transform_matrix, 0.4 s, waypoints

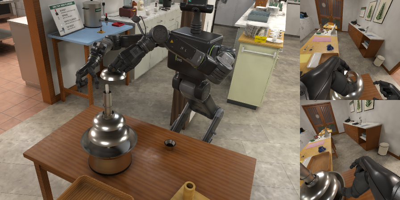R 687 -121 315, 24 67 -70, 94 -34 0, 44, tips 15 7 124, 15 86 125, 7 44 74, -10 40 66, -22 39 60. L 668 44 468, 23 -66 -71, -94 -34 1, 23, tips 15 -20 124, 15 -71 125, 7 -45 63, -10 -42 56, -22 -41 51. Base. Camera 1257 768 856, -65 -57 -50, -68 73 5
right matrix: 0.243 0.939 0.242 0.687 0.661 -0.343 0.668 -0.121 0.710 -0.002 -0.704 0.315; gripper: 0.044; thumb: 0.015 0.007 0.124; index: 0.015 0.086 0.125; middle: 0.007 0.044 0.074; ring: -0.010 0.040 0.066; little: -0.022 0.039 0.060
left matrix: 0.247 -0.940 0.233 0.668 -0.668 -0.340 -0.662 0.044 0.702 0.008 -0.712 0.468; gripper: 0.023; thumb: 0.015 -0.020 0.124; index: 0.015 -0.071 0.125; middle: 0.007 -0.045 0.063; ring: -0.010 -0.042 0.056; little: -0.022 -0.041 0.051
base: 0.000 0.000 0.000

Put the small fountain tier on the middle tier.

right matrix: 0.243 0.939 0.242 0.687 0.662 -0.343 0.667 -0.122 0.709 -0.002 -0.705 0.315; gripper: 0.043; ring: -0.010 0.041 0.065; little: -0.021 0.039 0.060
left matrix: 0.246 -0.939 0.241 0.717 -0.666 -0.345 -0.661 0.062 0.704 0.002 -0.710 0.444; gripper: 0.008; thumb: 0.016 -0.034 0.121; index: 0.017 -0.057 0.122; ring: -0.011 -0.042 0.056; little: -0.021 -0.041 0.051
